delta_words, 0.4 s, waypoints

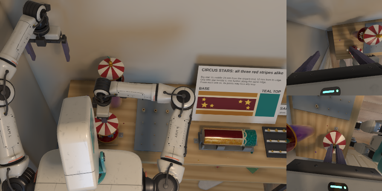R -137 1306 654, -5 100 0, -1 0 -100, 12. L -349 1085 818, 0 100 0, 100 0 -2, 128. Base. Camera 1483, 2 86 51, 100 -3 0

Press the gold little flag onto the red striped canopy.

R down 14 tipright 1 close 12 L down 1 away 1 tipaway 0 B500500500
